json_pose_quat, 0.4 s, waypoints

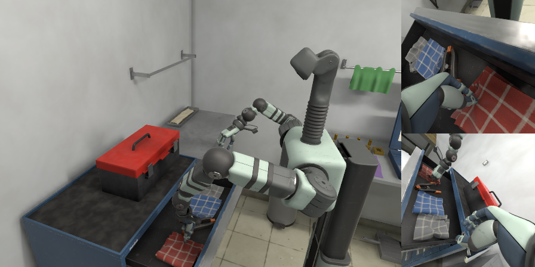R 363 -306 1076, 17 12 -98, 80 56 20, 22, tips 13 22 104, 18 57 105, 3 56 105, -11 57 103. L 471 123 881, 14 41 -90, 30 85 44, 0, tips 13 -33 106, 14 -44 106, 6 -38 53, -9 -36 47. Base. Camera 302 894 1734, 14 -89 -44, -99 -16 2
{"right": {"position": [0.363, -0.306, 1.076], "rotation": [0.047, 0.460, 0.882, 0.092], "gripper": 0.022, "thumb": [0.013, 0.022, 0.104], "index": [0.018, 0.057, 0.105], "middle": [0.003, 0.056, 0.105], "ring": [-0.011, 0.057, 0.103]}, "left": {"position": [0.471, 0.123, 0.881], "rotation": [0.036, 0.164, 0.961, 0.220], "gripper": 0.000, "thumb": [0.013, -0.033, 0.106], "index": [0.014, -0.044, 0.106], "middle": [0.006, -0.038, 0.053], "ring": [-0.009, -0.036, 0.047]}, "base": [0.000, 0.000, 0.000]}

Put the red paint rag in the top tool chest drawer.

{"right": {"ring": [-0.011, 0.056, 0.103]}, "left": {"position": [0.465, 0.121, 0.881], "rotation": [0.037, 0.182, 0.961, 0.204], "thumb": [0.014, -0.054, 0.097], "index": [0.017, -0.025, 0.097], "ring": [-0.009, -0.035, 0.047]}}
